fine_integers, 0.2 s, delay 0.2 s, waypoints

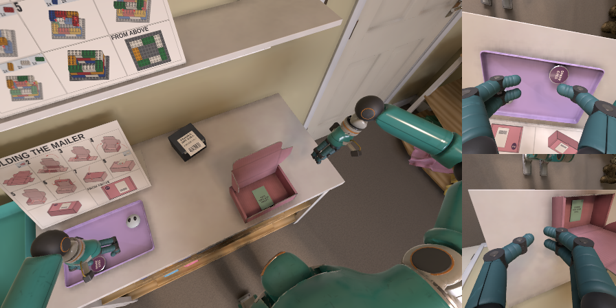R 420 -320 160, -2 35 -94, -2 94 35, 15, tips 0 -17 146, 12 15 146, -12 15 146. L 429 479 93, 0 -1 -100, -10 99 -1, 53, tips 0 35 133, 12 -34 134, -12 -35 134. Base. Camera 185 129 891, 45 -19 -87, -41 -91 -1
41960,-31966,16022,375,-30793,-5489,1488,0,-1661,14578,1152,1525,14641,-1152,1548,14646,42870,47868,9331,1609,-31356,128,5263,0,3544,13286,1151,-3406,13410,-1151,-3452,13403,0,0,0

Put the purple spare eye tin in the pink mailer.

42079,-31872,16021,333,-30759,-5461,1504,0,-1687,14587,1151,1519,14562,-1152,1492,14571,43214,51990,7330,1641,-31354,26,5294,0,3452,13357,1152,-3396,13474,-1151,-3463,13393,26,15,-1
